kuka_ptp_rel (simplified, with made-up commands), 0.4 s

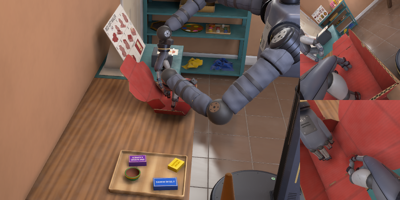R joints 93 34 -123 82 117 -50 11, 510 -156 869, -59 2 -81, 71 48 -51, 0, tips 33 78 95, 29 110 121, 5 40 64, -10 38 59, -22 38 55. L joints 42 22 -59 87 71 -66 -45, 478 -3 817, 0 -1 -100, 2 100 -1, 70, tips 15 -5 125, 24 -89 125, 6 -90 125, -10 -40 66, -21 -39 60. Torso joints 727. Base. Camera 361 1552 1763, 13 -85 -51, -99 -15 0

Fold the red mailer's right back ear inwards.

R: PTP_REL {A1 3.03, A2 6.35, A3 3.11, A4 -0.24, A5 4.08, A6 -3.31, A7 -11.64}
R: SET_index({index_x 0.0, index_y -1.1, index_z 1.2})
L: PTP_REL {A1 -0.11, A2 0.11, A3 0.10, A4 -0.17, A5 0.22, A6 0.10, A7 -0.39}
L: GRIP(54.5)
L: SET_thumb({thumb_x 3.0, thumb_y -3.1, thumb_z -0.3})
L: SET_index({index_x 0.0, index_y 3.8, index_z 0.5})
L: SET_middle({middle_x -0.3, middle_y 9.1, middle_z -1.5})
L: SET_ring({ring_x 0.8, ring_y 0.1, ring_z -3.1})
L: SET_little({little_x -0.4, little_y 0.0, little_z -3.0})
